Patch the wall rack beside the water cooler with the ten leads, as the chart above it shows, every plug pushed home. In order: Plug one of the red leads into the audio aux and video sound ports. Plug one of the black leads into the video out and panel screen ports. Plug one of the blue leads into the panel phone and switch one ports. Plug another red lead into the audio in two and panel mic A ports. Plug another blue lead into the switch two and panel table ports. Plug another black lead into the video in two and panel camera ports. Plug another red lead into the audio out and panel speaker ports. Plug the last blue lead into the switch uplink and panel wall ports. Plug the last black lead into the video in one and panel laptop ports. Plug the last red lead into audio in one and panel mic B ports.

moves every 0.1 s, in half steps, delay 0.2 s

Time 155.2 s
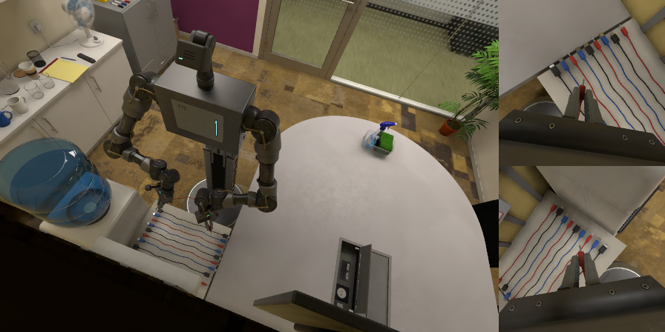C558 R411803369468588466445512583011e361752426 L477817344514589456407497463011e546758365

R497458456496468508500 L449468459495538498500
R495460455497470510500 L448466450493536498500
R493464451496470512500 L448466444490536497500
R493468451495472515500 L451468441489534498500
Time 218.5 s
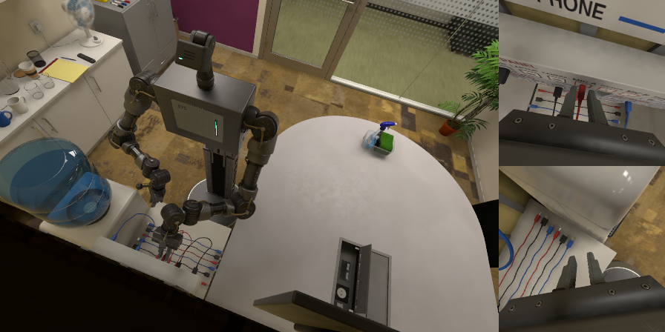C558 R399810374466590473456511589021e361755442 L435769299479579443406500534021e516751353

L515466543496500501500
L520468557493500505500
L530470572494498506500
L538476584494498508500
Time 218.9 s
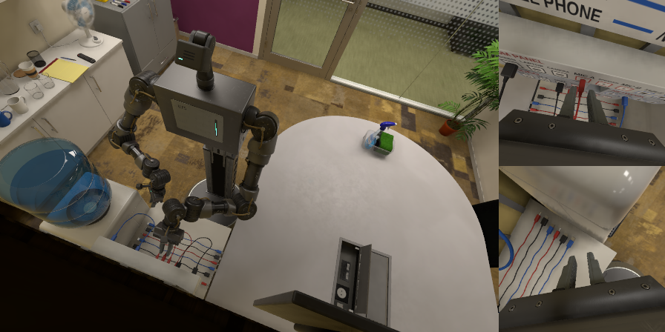C558 R399810374467590473456511589021e361755442 L437765304479579442406500534021e519750351

L548494587499496509500
L559512587505494509500
L563528582512494509500
L568540578514492510500
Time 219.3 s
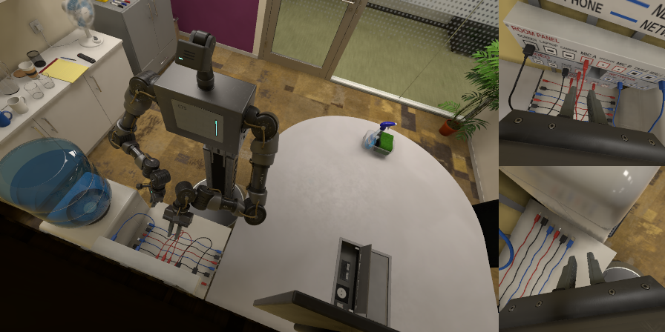C558 R399810374467590473456511589021e361755442 L444760320475575438406496532021e530746345

L570550571516490509500
R500500500500500500479 L572558564515486507479
L571568549517480505500
L568578535515472501500e554498515
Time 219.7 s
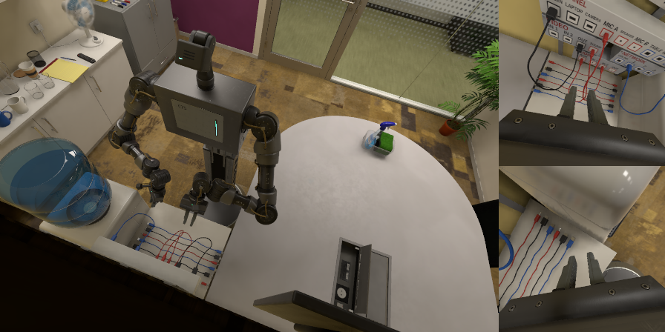C558 R399810374467590473456511589021e361755442 L458767336473578443404487526021e544747347

L561582516512468498500e538498512
R501502497501500502500 L554584504511466494500e528504518
R507516491501498508500 L552588496511466494500e521512524
R515532482500494513500 L546590492508468493500e515514524
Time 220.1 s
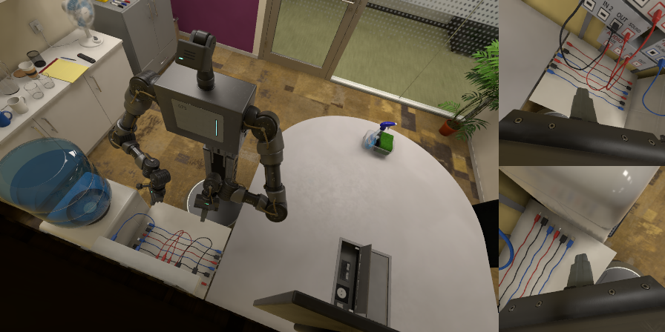C558 R399810374467590473456511589000e361755442 L472782344482583447402483507000e555746350

R520548472500490519500 L539594484502474489500e498510511
R524556466499488522500 L526598478497482486500
R523556469495482523500 L517598475490490484500
R522550471495478521500 L512596474484498485500
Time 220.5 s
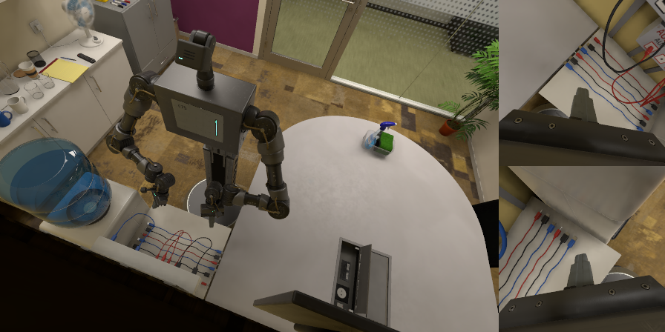C558 R401816371460587472452506588000e362754431 L482802342499586449402489484000e558748354

R517542477493478517500 L508586474483504487500
R515532482494480513500 L507572478484508491500
R510524488495484510500 L507554485487508494500
R507516491496490508500 L505538490490506495500
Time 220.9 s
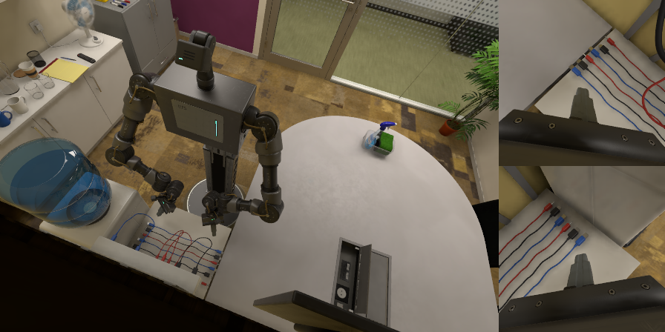C558 R406827364451578462440501580000e368750413 L485822336510580440402498481000e547747348

R505508496 L502520495495504498500
R504502499500498500500
hold
L501500502
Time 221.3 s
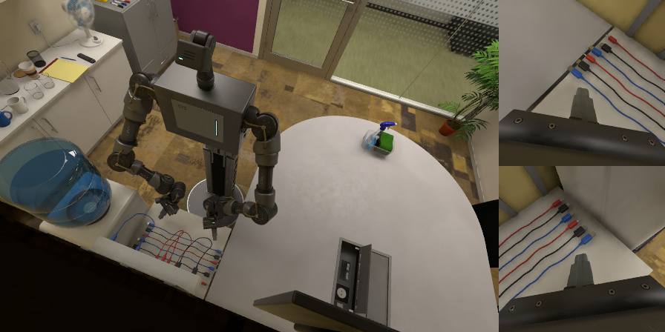C558 R407830362450574455433500575000e372749406 L486831334510574434401500486000e540746345

hold
R497508491499500503500 L497508491497500499500
R489520476494500506500 L491520474491500499500
R483524457492500507500 L484524455491500499500
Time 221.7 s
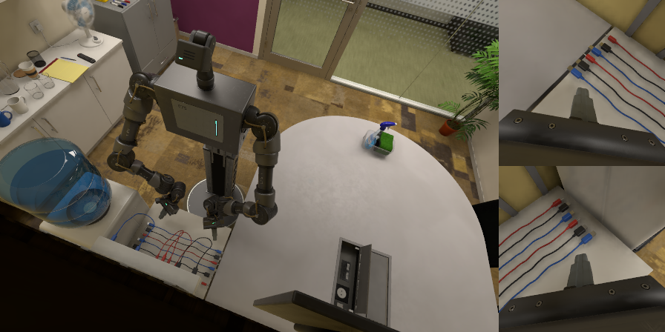C558 R407831362450574455433500574000e372749406 L486831334509574434401500486000e540746345

R480522443 L477520442496500499500
R480518443 L480518443
R486518456 L485520457
R491522476 L491522476
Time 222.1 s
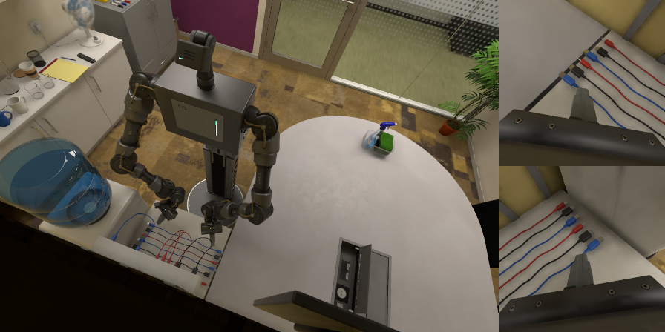C558 R404835354447571453433500574000e376749403 L483835325510571430401500486000e535747346

R498524494 L498524494
R505520515 L505518515
R513510536 L513510536
R519502555 L519502555
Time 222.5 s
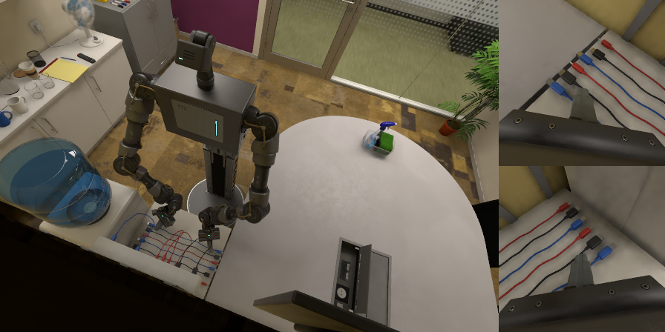C558 R402840348447571453433500574000e380750402 L481840319510571430401500486000e532748348

R525500570 L524500568
R526496572 L526496572
R523490564 L523492564
R515480541500502500527 L517480543500496500527
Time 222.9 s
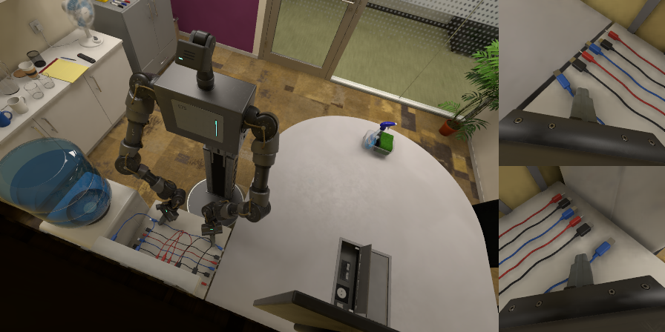C558 R406841358448571453433500574000e379751404 L484841329510571430401500486000e533749349

R504466518500508500500 L508466516500492500500
R496466501502518499500 L504466501502482499500
R492482501504528499500 L505482496502474499500
R491494505503534497500 L510494499503466501500
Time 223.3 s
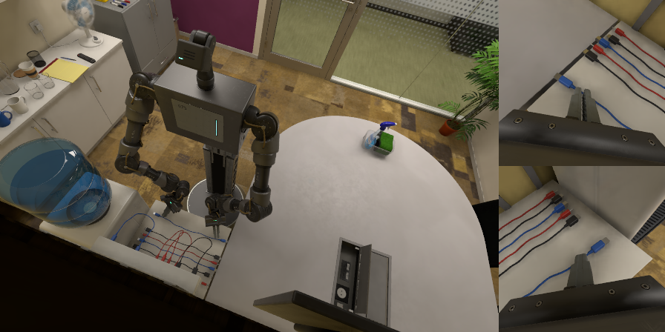C558 R409837368447571454435501576003e378751405 L488837339511571431401500483012e535749348

R491498505501536497500 L510498499503464501500
R491498505501536497500 L512498498504462501500
R493500505501538496500 L510498499505462502500
R491500503501538496500 L510498499503462503500
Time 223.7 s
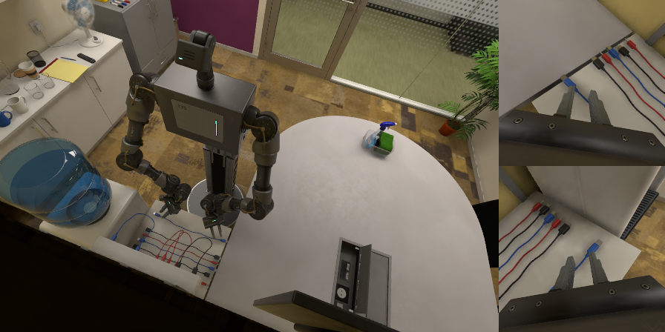C558 R407834368439573468453500588027e379755412 L489834338526573437408500462027e538753354

R489498504501538496500 L510500499503462503500
R489498506501536496500 L510498499503464503500
R491498505501538496500 L510498499503464503500
R493498505501538496500 L510498499501462504500
